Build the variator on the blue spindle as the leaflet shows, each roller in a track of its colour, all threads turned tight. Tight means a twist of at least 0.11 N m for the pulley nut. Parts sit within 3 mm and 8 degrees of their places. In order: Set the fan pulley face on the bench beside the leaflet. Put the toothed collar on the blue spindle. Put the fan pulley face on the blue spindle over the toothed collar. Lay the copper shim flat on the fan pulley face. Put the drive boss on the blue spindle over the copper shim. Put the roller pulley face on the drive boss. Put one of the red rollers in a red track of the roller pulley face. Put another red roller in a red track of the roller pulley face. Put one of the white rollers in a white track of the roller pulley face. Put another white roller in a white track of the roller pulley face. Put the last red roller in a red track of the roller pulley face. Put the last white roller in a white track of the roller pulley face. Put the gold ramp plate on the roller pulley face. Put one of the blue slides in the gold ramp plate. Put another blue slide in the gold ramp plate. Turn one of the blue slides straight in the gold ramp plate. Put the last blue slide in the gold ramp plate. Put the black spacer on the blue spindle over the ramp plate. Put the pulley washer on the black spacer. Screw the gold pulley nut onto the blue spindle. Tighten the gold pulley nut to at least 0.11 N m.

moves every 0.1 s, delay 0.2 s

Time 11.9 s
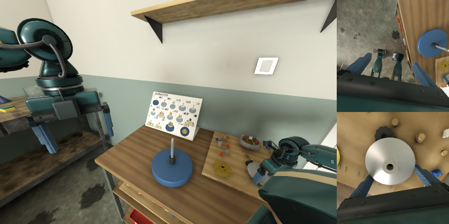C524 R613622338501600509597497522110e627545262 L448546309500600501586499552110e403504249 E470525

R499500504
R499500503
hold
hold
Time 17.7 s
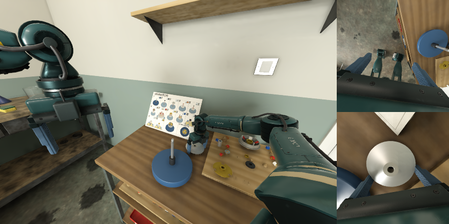C524 R544627387500600501589499546109e589549330 L448547309500600501586499552110e403505250 E470525

R500499500500500500510
hold
R501494498
R503483494
R503468493
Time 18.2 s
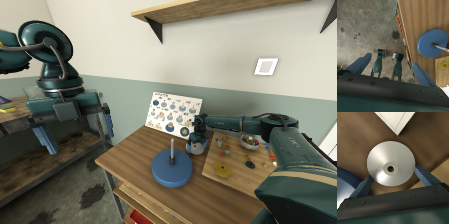C524 R544627387500600501589499546110e589549330 L448547309500600501586499552110e403505250 E470525

R501454495
R500452498499499500500
R500461500
R500476500
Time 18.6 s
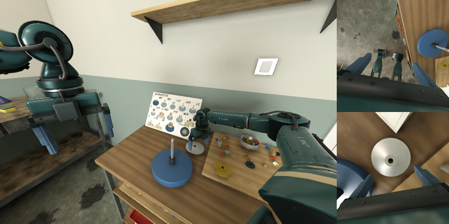C524 R545615385500600501589499546110e593546327 L448547309500600501586499552110e403505250 E470525

R500490500
hold
hold
hold
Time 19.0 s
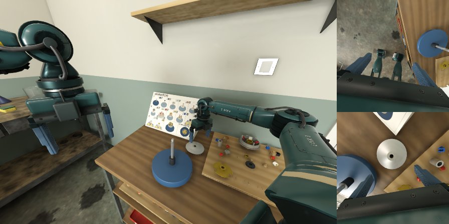C524 R545603385500600500589500546110e594543327 L448547309500600501586499552110e403505250 E470525

R500500500
R506501497501503501460
R517504493504507502460
R531507487507512503460
R542509483509516503460
